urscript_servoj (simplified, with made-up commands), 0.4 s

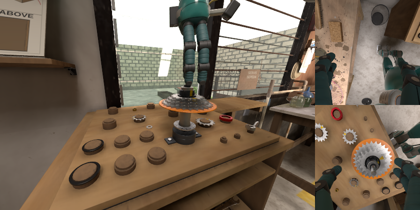R joints 106 88 -61 131 108 -97 -73, 373 -246 178, 0 -6 -100, -80 60 -4, 109, tips 0 -64 146, 12 63 147, -12 63 147. L joints 59 137 -7 111 -39 102 -64, 301 367 361, 0 0 -100, 0 -100 0, 126, tips 0 75 145, 12 -74 147, -12 -74 147. Torso joints 404. Base. Head -30 16. Camera 180 -46 179, 83 -48 -27, -50 -87 0
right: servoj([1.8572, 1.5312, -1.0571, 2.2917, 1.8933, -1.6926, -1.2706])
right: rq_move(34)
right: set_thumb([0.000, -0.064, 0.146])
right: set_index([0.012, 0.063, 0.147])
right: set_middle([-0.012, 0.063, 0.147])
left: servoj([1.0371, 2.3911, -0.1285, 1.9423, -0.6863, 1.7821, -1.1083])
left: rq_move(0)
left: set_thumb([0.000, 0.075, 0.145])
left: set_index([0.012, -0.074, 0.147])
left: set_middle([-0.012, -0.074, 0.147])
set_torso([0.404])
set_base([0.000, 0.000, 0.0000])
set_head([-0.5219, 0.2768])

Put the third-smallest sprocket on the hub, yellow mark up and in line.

right: servoj([1.8860, 1.6353, -1.0579, 2.1400, 1.9345, -1.7499, -1.5121])
right: rq_move(85)
right: set_thumb([0.000, -0.054, 0.146])
right: set_index([0.012, 0.046, 0.147])
right: set_middle([-0.012, 0.046, 0.147])
left: servoj([1.0368, 2.3911, -0.1281, 1.9412, -0.6864, 1.7826, -1.1088])
